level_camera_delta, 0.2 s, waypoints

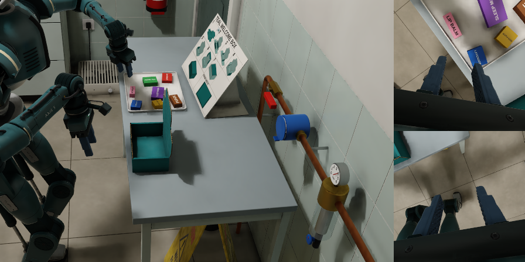R -241 923 1115, 21 98 0, 1 0 -100, 50. L -208 1012 1695, 14 96 24, 79 4 -61, 39. Base. Camera 1948, 5 60 80, 100 -7 0

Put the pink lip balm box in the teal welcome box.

L512528513502468498500
